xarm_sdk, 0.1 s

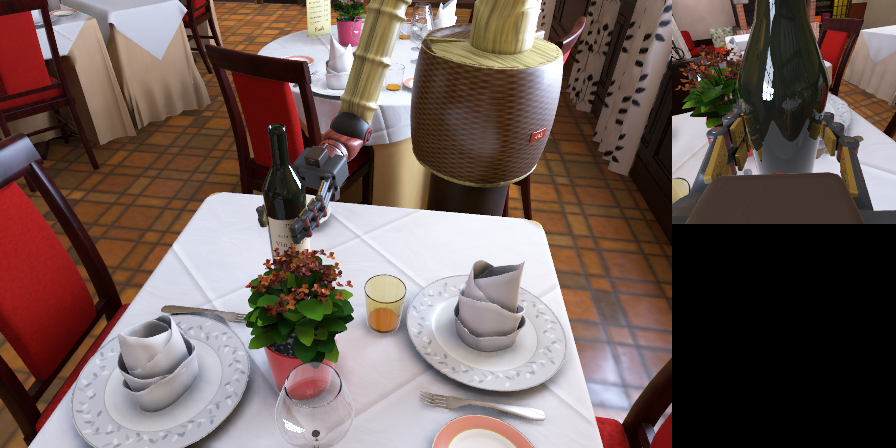R 236 -796 195, 42 -87 -25, -90 -43 -3, 69. Camera 894 -1134 712, -67 47 -58, 58 82 -1
arm.set_servo_cartesian([236.2, -796.2, 195.0, -174.2, -75.4, -70.0])
arm.set_gripper_position(446)

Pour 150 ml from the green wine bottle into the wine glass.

arm.set_servo_cartesian([236.4, -796.0, 197.4, -174.3, -75.2, -69.9])
arm.set_gripper_position(382)
